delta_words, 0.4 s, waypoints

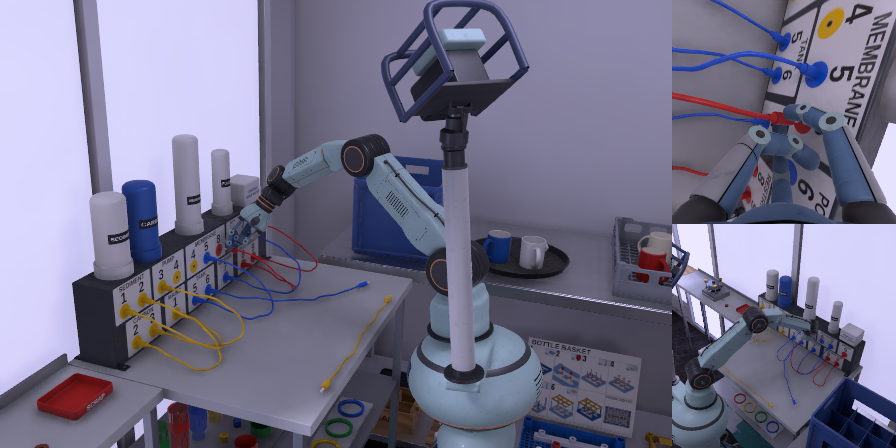R -293 737 1889, -58 78 -22, -75 -41 52, 19, tips 0 28 102, 12 1 145, -12 1 145. Base. Camera 889, 1 33 94, 100 -2 0

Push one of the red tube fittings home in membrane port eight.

R left 6 down 2 away 2 close 15t500500500i480496489m520497490 B500500500
